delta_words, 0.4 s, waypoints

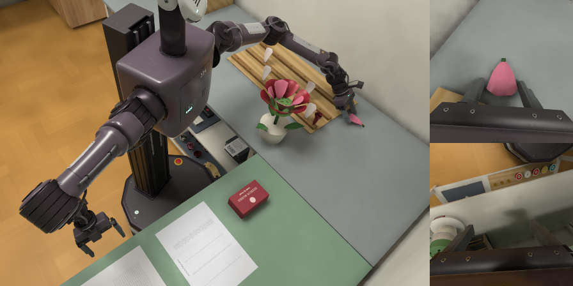R -293 1138 367, 36 91 -22, 82 -19 54, 110. L 713 1054 956, 54 72 -44, -61 -3 -79, 67. Base. Camera 1822, 6 81 59, 100 -8 0

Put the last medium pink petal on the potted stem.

R right 0 L up 4 tipaway 0 close 32 B500500500
